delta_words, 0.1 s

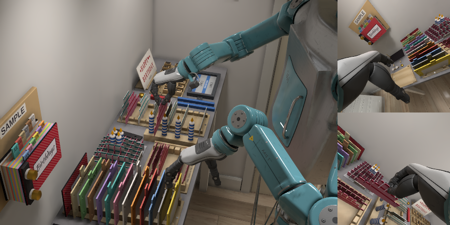R 3 794 1198, -10 99 6, -95 -11 28, 0, tips 15 40 124, 24 52 125, 6 54 124. L 87 749 777, 0 100 0, 100 0 0, 96, tips 15 12 123, 21 -106 124, 4 -106 125. Base. Camera 1016, 2 57 82, 100 -3 0

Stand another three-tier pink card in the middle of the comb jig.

R right 18 down 7 near 47 tipaway 1t501507498i499496498m500497498 L right 0
